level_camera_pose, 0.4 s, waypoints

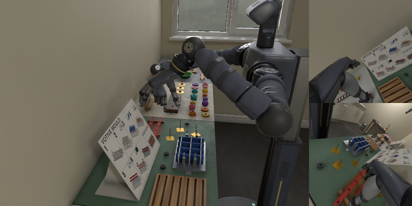R 42 679 1457, 0 100 1, 20 0 -98, 71, tips 15 -12 123, 15 105 124, 6 43 74, -10 40 65, -21 39 59. L 18 386 861, 0 100 0, 98 0 -17, 96, tips 15 12 123, 21 -106 124, 4 -106 125, -13 -107 122, -28 -104 102. Base. Camera 813, 0 41 91, 100 1 0
R511670614500600501520500402071t500500500i500500500m500500500r500500500l500500500 L505597465500600500598500483096t500500500i500500500m500500500r500500500l500500500 B500500500

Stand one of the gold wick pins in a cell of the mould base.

R505670611502600498502498400049t500517498i500488501l500501500
